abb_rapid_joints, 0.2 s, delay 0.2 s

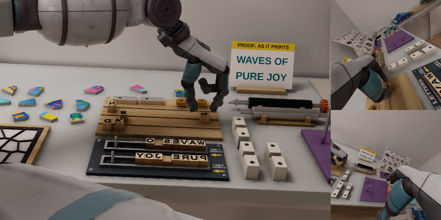R joints 129 63 -62 101 -105 89 -146, 774 -385 313, 0 0 -100, 100 0 0, 119, tips 21 -14 152, 30 130 154, 6 130 155. L joints 127 23 -93 67 104 -52 -20, 937 -27 56, 0 -1 -100, -51 86 -1, 13, tips 22 -34 154, 23 -81 155, 9 -54 93. Torso joints 280. Camera 26 -273 502, 84 32 -45, 37 -93 5
T_ROB_R: MoveAbsJ [128.5,63.2,-61.9,100.9,-105.2,89.4,-146.0], vmax, fine, tool0;
T_ROB_R: g_MoveTo 119.0;
T_ROB_R: Set_thumb [21.3,-13.6,151.9];
T_ROB_R: Set_index [30.0,129.6,153.6];
T_ROB_R: Set_middle [5.7,130.3,154.5];
T_ROB_L: MoveAbsJ [127.1,23.0,-93.1,67.0,103.8,-52.0,-19.9], vmax, fine, tool0;
T_ROB_L: g_MoveTo 13.0;
T_ROB_L: Set_thumb [21.5,-34.2,153.7];
T_ROB_L: Set_index [22.9,-81.4,154.9];
T_ROB_L: Set_middle [8.9,-54.0,93.2];
Set_torso [280.1];

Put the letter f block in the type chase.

T_ROB_L: MoveAbsJ [126.2,22.1,-93.0,65.6,103.5,-51.9,-21.1], vmax, fine, tool0;
T_ROB_L: g_MoveTo 13.5;
T_ROB_L: Set_thumb [21.6,-34.2,153.7];
T_ROB_L: Set_index [23.5,-82.1,155.0];
T_ROB_L: Set_middle [8.9,-54.0,93.4];
